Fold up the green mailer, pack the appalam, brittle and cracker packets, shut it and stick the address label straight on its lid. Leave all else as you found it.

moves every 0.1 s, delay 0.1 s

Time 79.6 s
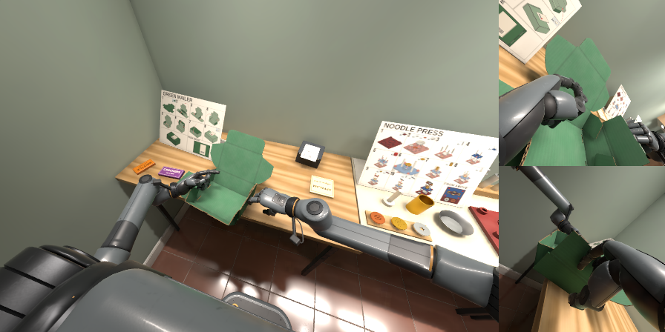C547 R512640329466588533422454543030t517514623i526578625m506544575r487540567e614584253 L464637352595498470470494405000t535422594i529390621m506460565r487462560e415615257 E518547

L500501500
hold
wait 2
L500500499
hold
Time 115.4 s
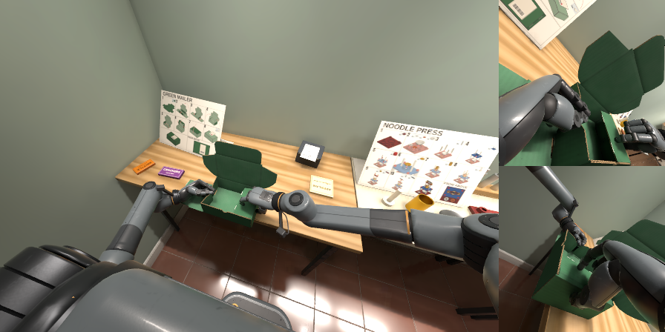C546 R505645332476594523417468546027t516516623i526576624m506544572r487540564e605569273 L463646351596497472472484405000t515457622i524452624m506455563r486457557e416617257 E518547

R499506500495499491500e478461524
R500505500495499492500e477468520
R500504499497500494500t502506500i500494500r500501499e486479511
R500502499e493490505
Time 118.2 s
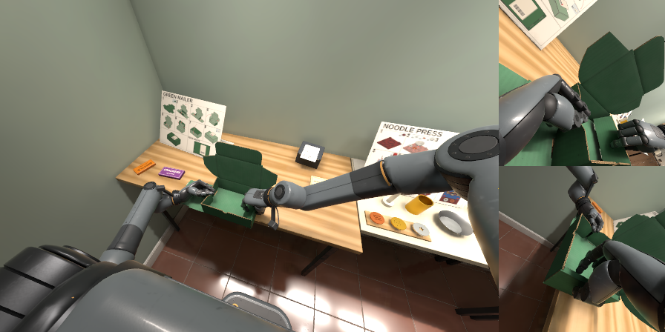C546 R507649331501600509413496549011t516528623i525567625m506544571r487541563e586542289 L463647351596496472472484405000t515457622i524452624m506455563r486457557e417617258 E518547

Rt501505499i500492498
R500503501t500506499i499491498m500500499r500500499
R500505501499500499500t500507499i499490498m500500497r500500497
R500507501t501508499
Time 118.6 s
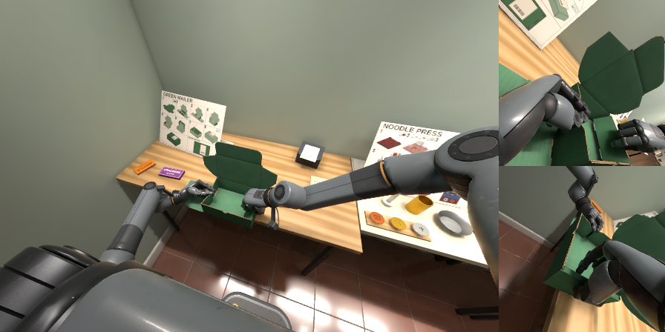C546 R507649331501600509413496549009t516529623i525565624m506544571r487541563e586542289 L463647351596496472472484405000t515457622i524452624m506455563r486457557e417617258 E518547

R499508501t501510498i499491498m500500497r500500497
R499506501500500499500t502512497i500492497r500501498
Rt502514497i500493498
Rt502515496i500493498
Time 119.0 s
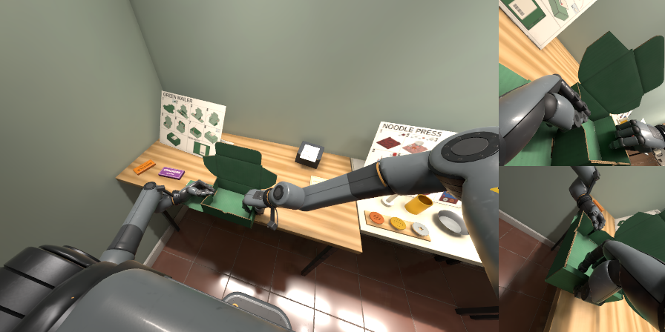C546 R507651331503600509413498549004t515531623i525558623m506544566r487542559e584542290 L463647351596496472472484405000t515457622i524452624m506455563r486457557e417617258 E518547

R499504501t502516496i500493498r500500501
Rt502516495i499493497
Rt502517495i499492497
Rt502518494
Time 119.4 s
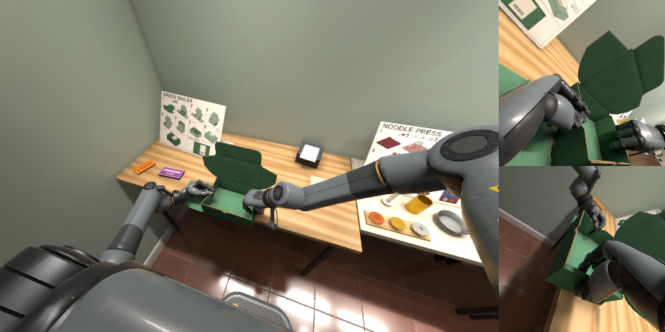C546 R507651331503600509413498549002t515532623i524556622m506545566r487542559e584542290 L463647351596496472472484405000t515457622i524452624m506455563r486457557e417617258 E518547

Rt503519494i500492497
Rt503520493i500492496r500500499
Ri500491496 Lt506474487
Rt503521492
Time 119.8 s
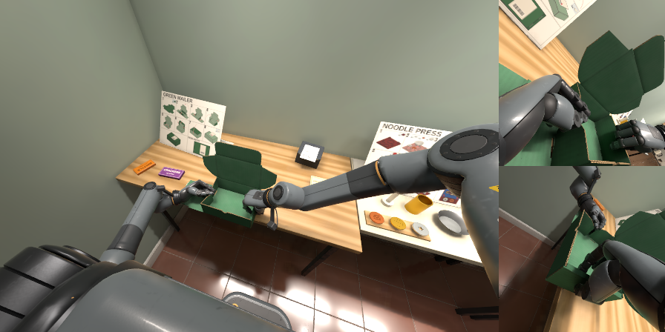C546 R507651331503600509413498549000t515533622i524554622m506545566r487542559e584542291 L463647351596496472472484405000t515457622i524452624m506455563r486457557e417617258 E518547

Rt503522492i499490496m500499500
R498505501t503523491m500500499r500500499
R498507501t503524490i499491495
R498508501i499490495
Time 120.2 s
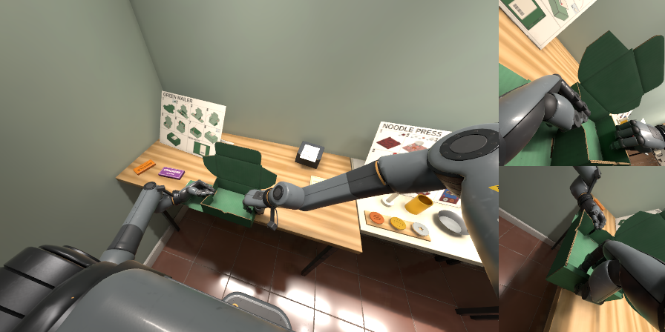C546 R507651331503600509413498549000t515534622i524552622m506545565r487542559e584542291 L463647351596496472472484405000t515457622i524452624m506455563r486457557e417617258 E518547

Rt504525489i499489494
Rt506524490i499485492m500499500r500501499
Rt506525490
hold
Rm500499499
hold
Rr500500499
hold
R497507501499499500500t503515495i500492496
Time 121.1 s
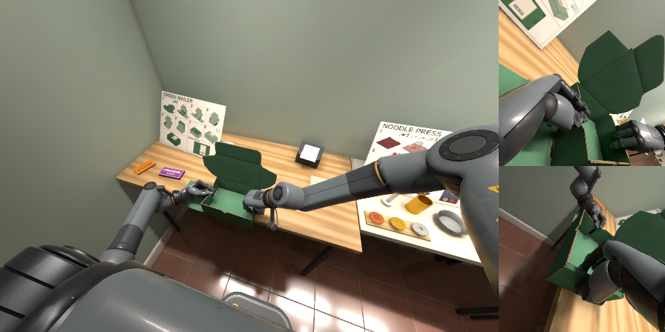C546 R507651331503600509413498549000t515534622i524552621m506546563r486543556e584542291 L463647351596496472472484405000t515456622i524452624m506455563r486457557e417617258 E518547

R497506502498499498500t500501500i500499500m500500501r500500501
R497505502497500497500t500499500i500501500
R497504502497500496500m500500501
R498504501498500496500
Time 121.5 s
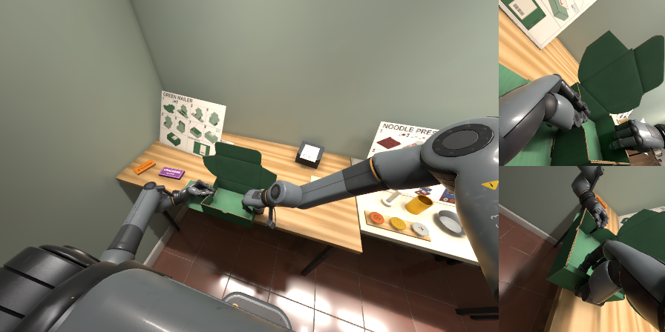C546 R507652331507600506413503549003t514530622i524553621m506546563r486543557e581540291 L463647351596496472472484405000t515456622i524452624m506455563r486457557e417617258 E518547

R499506501498500497500t503500501i501510504m500498509r500498508
R499508501498500497500t503505500i500506503m500498511r500497509
R500510501498500497500t503510498i500497499m500499508r500499504
R500513500497500497500t502513497i499490496m500500502r500500497
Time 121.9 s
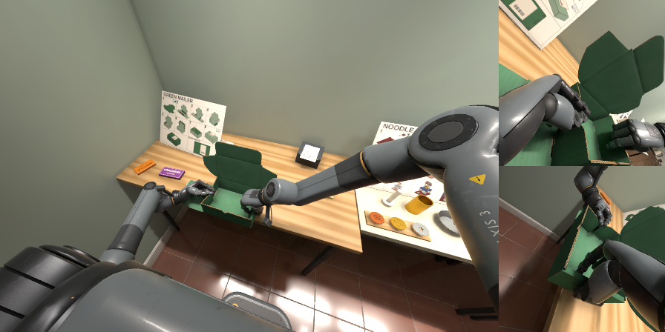C546 R506652332512599504413509549008t515527623i525559624m506544567r487540565e574536293 L463647351596496472472484405000t515456622i524452624m506455563r486457557e417617258 E518547

R501515500497500497500t503512497i500495498m500500499r500500497
R501514499498500498500t502507499i500499500m500500501r500499500
R502512499t500501500i500503501r500500502
Rt500499500i500504501m500499503r500501503
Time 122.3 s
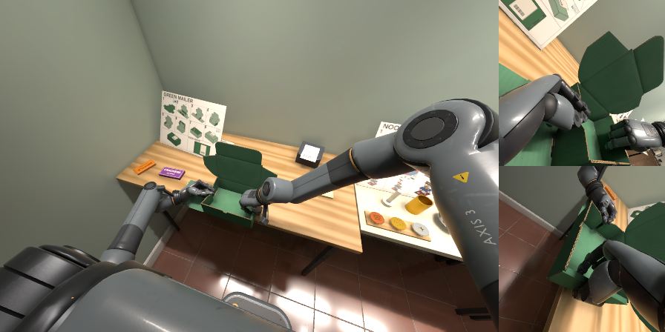C546 R506654332516599503413513548008t515526624i524556623m506546565r487541560e569535294 L463647351596496472472484405000t515456622i524452624m506455563r486457557e417617258 E518547

Ri500504501m500500502
Rt500499500i500504501r500501504
Rt500498500i500504501m500499501
Rt500497500i500505500m500499501r500500505
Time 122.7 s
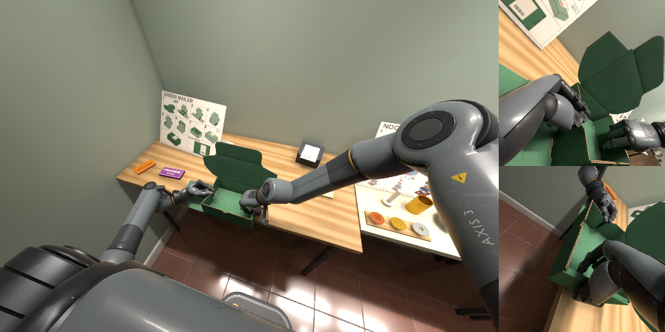C546 R506654332516599503413513549013t514524624i525562624m506546567r487542558e569536294 L463647351596496472472484405000t515456622i524452624m506455563r486457557e417617258 E518547

hold
Ri500503500m500499501r500499505
Ri500501500r500498506
Ri500499500
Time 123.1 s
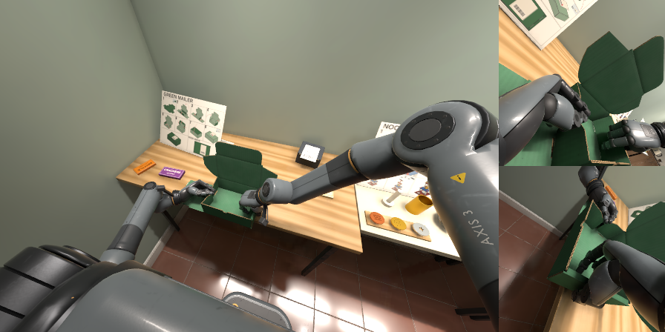C546 R506654332516599503413513548017t514522624i525566624m506545567r487542559e569536294 L463647351596496472472484405000t515456622i524452624m506455563r486457557e417617258 E518547

Rm500499501r500499507
R504508498498500501500r500499507
Rm500499501r500499508
Rr500499509
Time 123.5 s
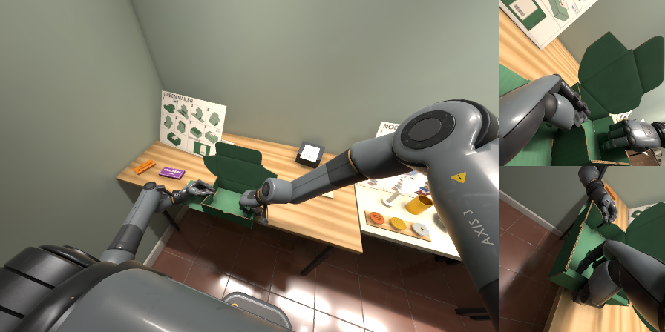C546 R506654332516599503413513548017t514522624i525565624m506545568r487541561e569535294 L463647351596496472472484405000t515456622i524452624m506455563r486457557e417617258 E518547

Rr500499510
R504504498498500501500t501496500i500506501m500499503r500499510
R504493498t502492500i501513501m500499504r500499511
R503482499i501513501m500499504r500500511
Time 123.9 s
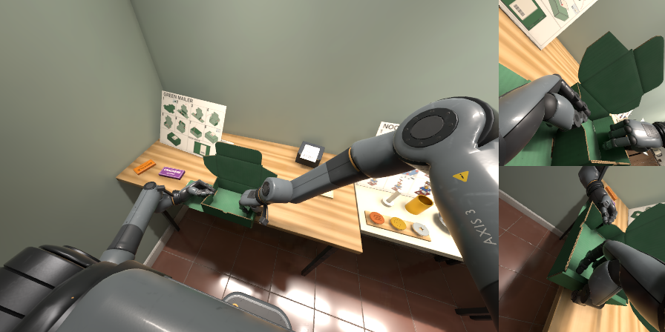C546 R507652332517599503413514548023t515518624i526572625m506544572r487539568e569533294 L463647351596496472472484405000t515456622i524452624m506455563r486457557e417617258 E518547

R502475500t501496500m500500505r500501508
R501472501m500500503r500501498
R501474501500500501500i500500499m500501501r500500495
R505481501501500504500i500499500r500500494
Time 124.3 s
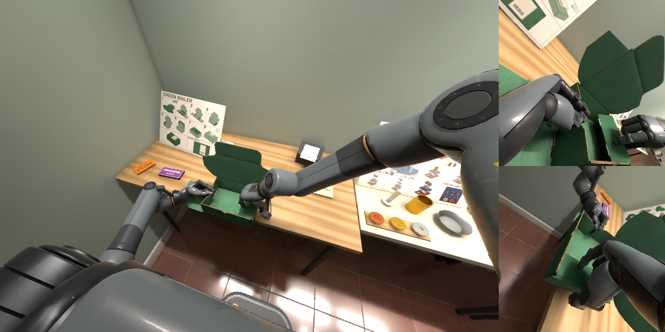C546 R507642331515599502413513548031t516514624i527580625m506543576r487540572e570526291 L463647351596496472472484405000t514456622i524452624m506455563r486457557e417617258 E518547

R514490502503500509500i500498500m500500499r500501496
R522497503505500513500t501501500
R525501503506500514500r500500499
R520502502505500511500
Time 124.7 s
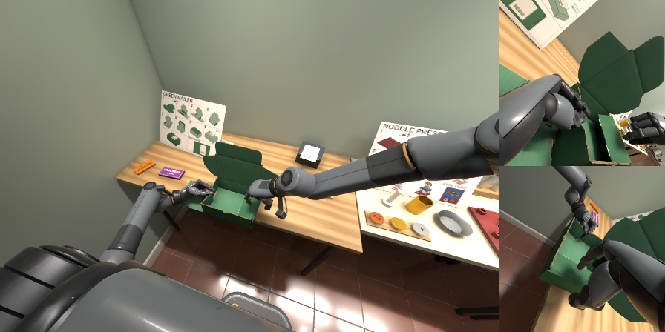C546 R513638332501600508412498548030t517514624i526578625m506544575r487541567e587530287 L463647351596496472472484405000t514456622i524452624m506455563r486457557e417617258 E518547

R510502502
hold
R498501502500500500500
hold
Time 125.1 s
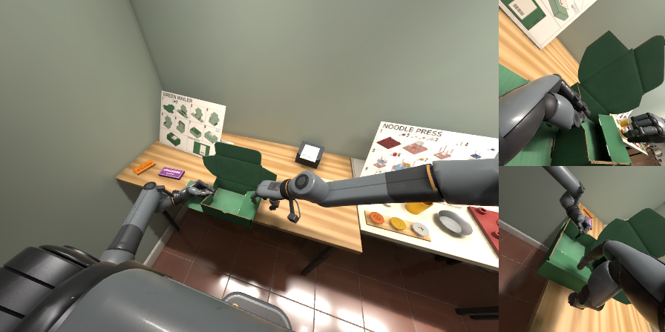C546 R517638332495599511413490548030t517514624i526578625m506544575r487540567e601540280 L463647351596496472472484405000t514455622i524453624m506455563r486457557e417617258 E518547

hold
hold
hold
R499501502
